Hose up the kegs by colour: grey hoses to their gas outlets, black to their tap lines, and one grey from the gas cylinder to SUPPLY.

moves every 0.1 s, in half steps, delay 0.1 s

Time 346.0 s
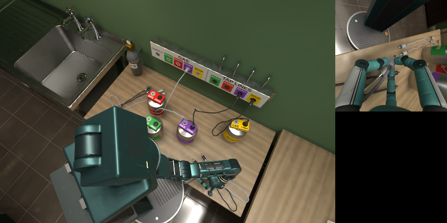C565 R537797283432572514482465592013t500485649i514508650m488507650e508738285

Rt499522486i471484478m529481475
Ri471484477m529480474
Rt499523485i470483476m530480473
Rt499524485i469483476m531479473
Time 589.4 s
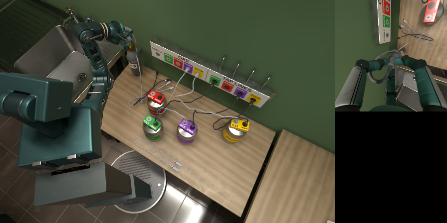C565 R444685435531586540420546462012t500487649i515509650m489506649e412708391

Rt499534474i458477455m540475454
Rt499534474i458477455m540475454
Rt499534474i458477455m540475454
Rt499534473m540475453
Rt499534473m540475453
R500496498502502500500t499534474i458477455m540475454
R498480490504510499500t499534474i458477455m540475454
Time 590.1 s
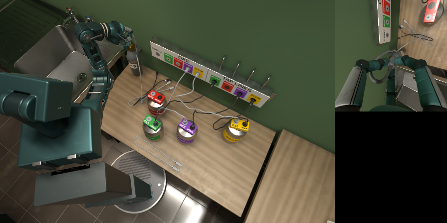C565 R444685435531586540420546462012t500487649i515509650m489506649e412708391

R499460484508516498500t499534474i458477455m540474454
R502448491510510500500t499534473m540474453
R512448508511496502500t499534473m540474453
R519456525511478502500t499534474i458477455m540474454
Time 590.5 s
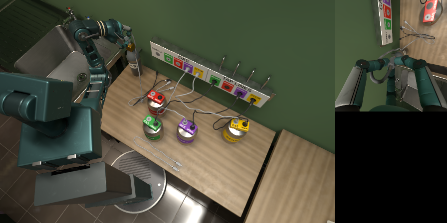C565 R444679433534584541418548470012t500487649i515509650m489506649e410704393

R523468534510466500500t499534474i458477455m540474454
R519476533508460500500t499534473m540474453
R514480528508460498500t499534473m540474453
R508480521508460498500t499534473i458477454m540474453
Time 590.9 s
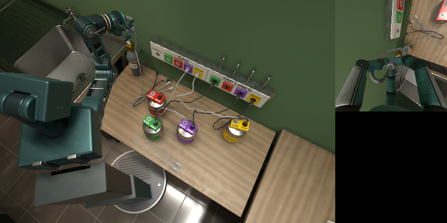C565 R447672440524582552425550457012t500487649i515509650m489506649e419699395

R503480516508458498500t499534474i458477455m540474454
R502482508505458497500t499534474i458477455m540474454
R502484502505458497500t499534473i458477454m540474453
R499486494505458497500t499534473i458477454m540474453
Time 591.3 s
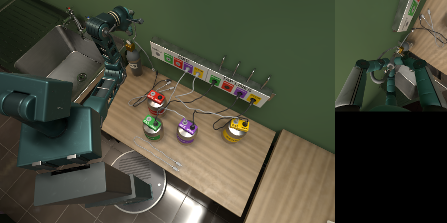C565 R448667443507579561443554437012t500487649i515509650m489506649e434697393

R496488489504460497500t499534473i458477454m540474453
R494490479503460495500t499534474i458477455m540474454
R492490473503458495500t499534474i458477455m540474454
R491492465501458494500t499534473i458477454m540474453
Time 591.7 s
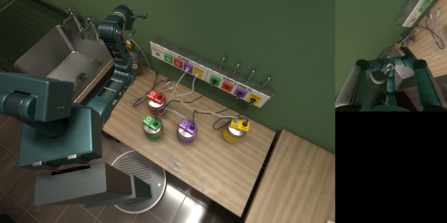C565 R447665441492577563465557426012t500487649i515509650m489506649e446696389

R492494459501458494500t499534473i458477454m540474453
R491496455501460494500t499534474i458477455m540474453
R490496453499462496500t499534474i458477455m540474453
R491498455499468496500t499534474i458477455m540474453
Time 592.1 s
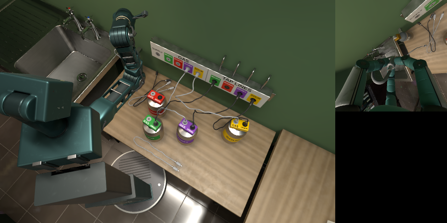C565 R445664433480578559487558420012t500487649i515509650m489506649e455695385

R492500463499474496500t499534474i458477455m540474453
R495500475499480496500t499534474i458477455m540474453
R497500484500488498500t499534474i458477455m540474453
Rt499534474i458477455m540474453
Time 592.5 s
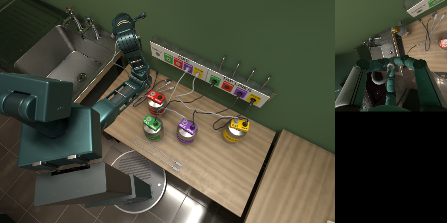C565 R443664425471579554506558419012t500487649i515509650m489506649e462694381

R498500498498498500500t499534474i458477455m540474453
R498500500t499534474i458477455m540474453
Rt499534474i458477455m540474453
Rt499534474i458477455m540474453
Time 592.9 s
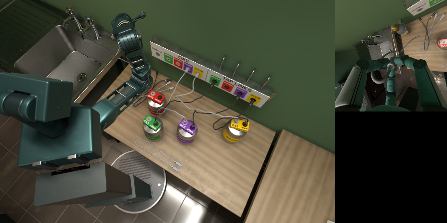C565 R443664424470579553507557418012t500487649i515509650m489506649e462694381

Rt499534474i458477455m540474453
Rt499534474i458477455m541474453
Rt499534474i458477455m541474453
Rt499533474i458477455m541474453
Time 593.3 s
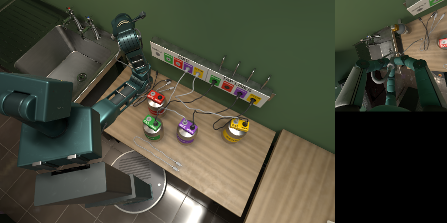C565 R443664424470579553507557418012t500487649i515509650m489506649e462694381

Rt499533474i458477455m540474453
Rt499534474i458477455m540474453
Rt499534474i458477455m540474453
Rt499533474i458477455m541474453
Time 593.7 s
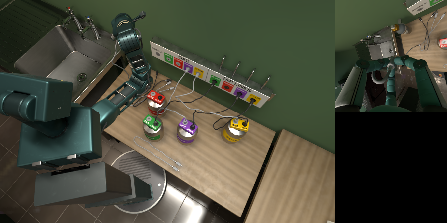C565 R443664424470579553507557418012t500487649i515509650m489506649e462694381

Rt499533474i458477455m541474453
Rt499533474i458477455m541474453
Rt499533474i458477455m541474453
Rt499533474i458478455m541474453
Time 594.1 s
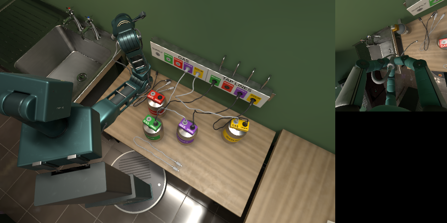C565 R443664424470579553507557418012t500487649i515509650m489506649e462694381

Rt499533474i458478455m541474453
Rt499533474i458478455m541474453
Rt499533474i458478455m541474453
Rt499533474i458478455m541474453
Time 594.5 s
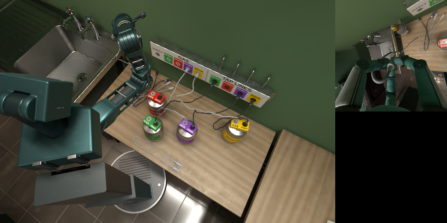C565 R443664424470579553507557418012t500487649i515509650m489506649e462694381

Rt499533474i458478455m541474453
Rt499533474i458478455m541474453
Rt499533474i458478455m541474453
Rt499533474i458478455m541474453
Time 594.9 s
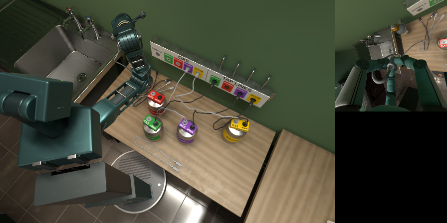C565 R443664424470579553507557418012t500487649i515509650m489506649e462694381

Rt499533474i458478455m541474453
Rt499533474i458478454m541474452
Rt499533474i458478454m541474452
Rt499533474i458478454m541474452
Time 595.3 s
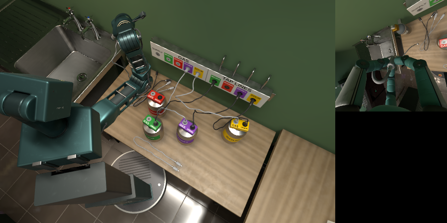C565 R443664424470579553507557418012t500487649i515509650m489506649e462694381

Rt499533474i458478454m541474452
Rt499533474i458478454m541474452
Rt499533474i458478454m541474452
Rt499533474i458478454m541474452
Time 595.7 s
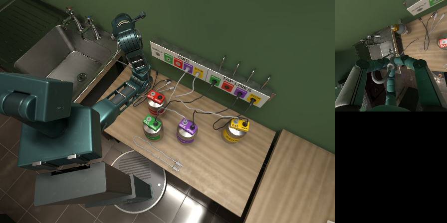C565 R443664424470579553507557418012t500487649i515509650m489506649e462694381

Rt499533474i458478454m541474452
Rt499533474i458478454m541474452
Rt499533474i458478454m541474452
Rt499533474i458478454m541474452
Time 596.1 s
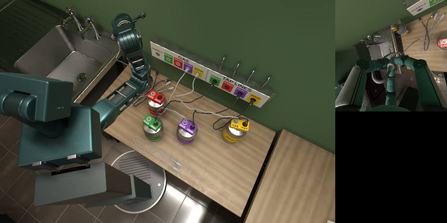C565 R443664424470579553507557418012t500487649i515509650m489506649e462694381

Rt498533474i458478454m541474452
Rt498533474i458478454m541474452
Rt498533474i458478454m541473452
Rt498533474i458478454m541473452
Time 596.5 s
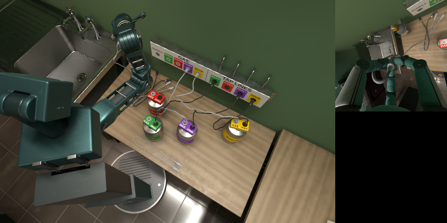C565 R443664424470579553507557418012t500487649i515509650m489506649e462694381

Rt498533474i458478454m541473452
Rt498533474i458478454m541473452
Rt498533474i458478454m541473452
R493498497504498499500t498533474i458478454m541473452
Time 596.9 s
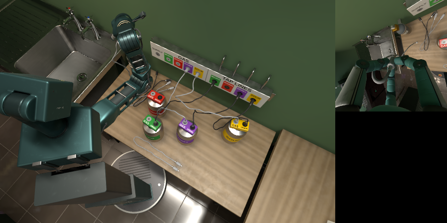C565 R443664424470579553507557418012t500487649i515509650m489506649e462694381

R475498489509490492500t498533474i458478454m541473452
R456498483511484485500t498533474i458478454m541473452
R442500477515478483500t498533474i458478454m541473452
R436502474515476483500t498533474i458478454m541473452
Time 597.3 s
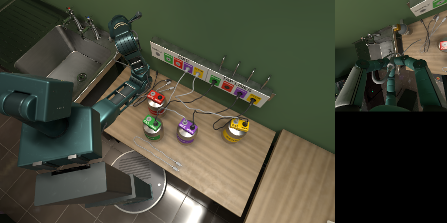C565 R439664423471578555515561422012t500487649i515509650m489506649e461695381

R435506473515474483500t498533474i458478454m541473452
R439508472511472483500t498533475i458478455m541473452
R441512473507472486500t498533475i458478455m541473452
R443516473505470487500t498533475i458478455m541473452
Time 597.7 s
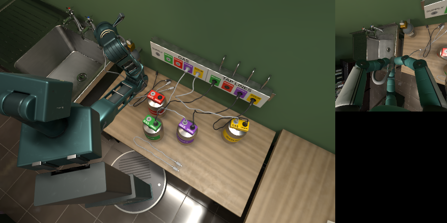C565 R426665417471576558536565433012t500487649i515509650m489506649e456697384

R443520473504470489500t498531477i460479459m539474457
R443522473500470492500t498526483i464482468m534476466
R446528474495472495500t498526483i464482468m534476466
R449540480491476498500t498525484i465483470m533476468
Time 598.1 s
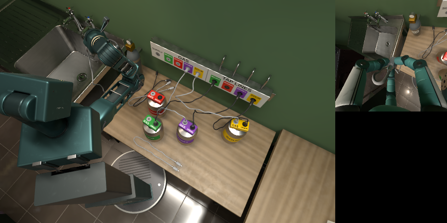C565 R414669411466577554554563444012t500487649i515509650m489506649e451699386

R451556488486480503500t498523486i467484473m531477471
R450570494479486508500t498523486i467484473m531477471
R449578502474494513500t498523486i467484473m531477471
R453582508473504516500t498524485i467484472m531477470
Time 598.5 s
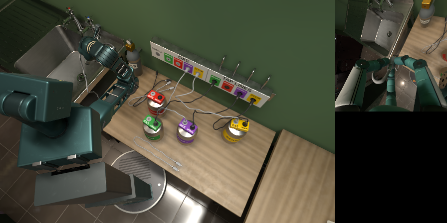C565 R403680408458581541561559447012t500486649i515509650m489506649e442708385

R458584513472512514500t498524485i467484473m531477471
R462586516472520512500t498527482i465482468m534476466
R467586519470528512500t498530478i461480462m538474459
R471586520468538513500t498534474i459478455m540473452
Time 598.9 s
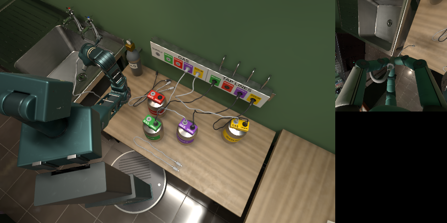C565 R393700410451583526549551429012t500486649i515509650m489506649e427728377

R477584519468546511500t498534474i458478455m541473452
R483582518466554511500t498534474i458478455m541473452
R491578514468558511500t498533474i458478455m541473452
R498574511469560510500t498533474i458478455m540473452
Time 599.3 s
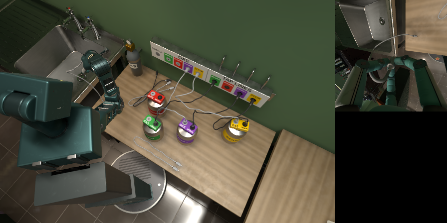C565 R389717414452585521517533407012t500487649i515509650m489506649e417738367

R504572507469560510500t500535472i458475455m542476453
R505572505466558513500
R504572501463552520500
R502570500461546528500
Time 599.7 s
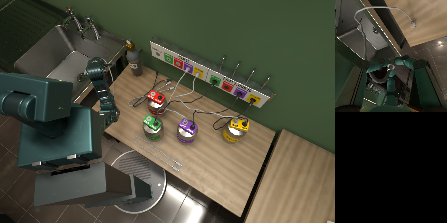C565 R389730415453586521480513403012t500487649i515509650m489506649e413743360

R500562500459538537500
R498552502458530543500t500533475i460477460m540477458
R496538503459528547500i459476459m540477457
R495528503461528547500t500532476i461477462m539478460
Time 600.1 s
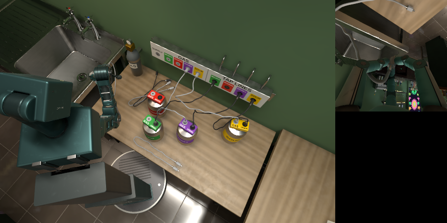C565 R388743415438577511455477414012t500487649i515509650m489506649e415747354

R493518504463530546500t500533475i459476459m540477457
R491512506465534546500t500532476i461477462m539478460
R488508511464538544500t500533475i459476459m540477457
R487508515463542540500t500532476i461477462m539478460
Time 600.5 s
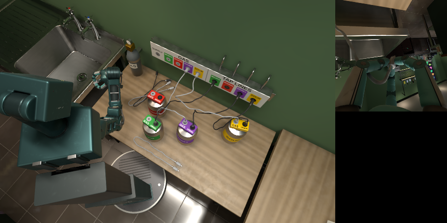C565 R386747416417555509453440435012t500487649i515509650m489506649e419748351

R486506521464546534500t500535472i458476455m541476453
R487506525463548530500m542476453
R488504529465550530500
R490504533465552528500
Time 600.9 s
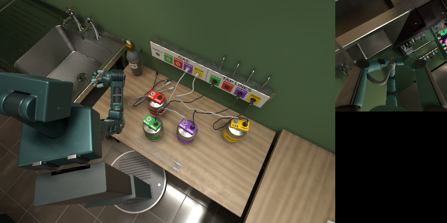C565 R383748421410537525457415469012t500487649i515509650m489506649e419750347

R494502540467554527500
R497502546467554527500t500533475i459476459m540477457
R502500549467554527500t500535472i458476455m541476453
R506498550468556525500t500533475i459476459m540477457
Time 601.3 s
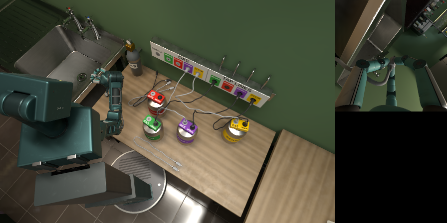C565 R382748430420528552473404510012t500487649i515509650m489506649e417750347

R509498553471556526500t500535472i458476455m541476453
R513496554473558528500t500531478i462478464m538478462
R521496555477558529500t500526483i466480472m534481471
R527496552481558528500t500525484i467481473m533481472
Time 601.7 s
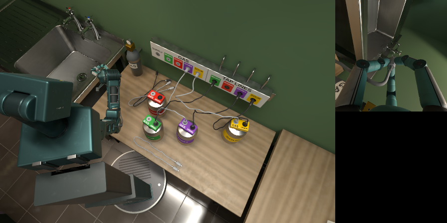C565 R385748442440528575501406535012t500487649i515509650m489506649e416749349

R535498550484560530500
R538496547486560533500
R541498541491558537500
R544498536494558538500
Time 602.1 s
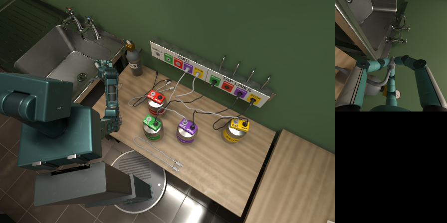C565 R391747452466527590532413538012t500486649i515509650m489506649e415749349

R545498532496558538500t500527482i466480471m534480469
R546498527498556539500t500526483i467481473m533481471
R545500521501554543500
R544502515501552547500
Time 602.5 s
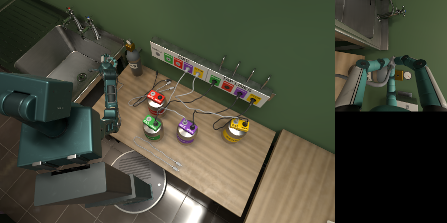C565 R401747459497526597566428521012t500487649i515509650m489506649e414749348

R541502512502548549500
R538502508504546548500
R534506507504542548500
R528508507506538548500
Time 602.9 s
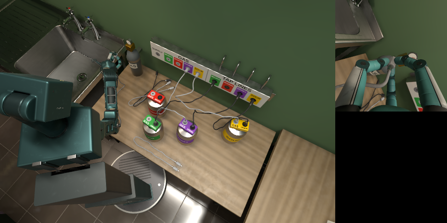C565 R411747462522528593589455493012t500487649i515509650m489506649e414750346

R524506509506530540500
R523504512504522532500
R522502516502514522500
R518500517502508512500
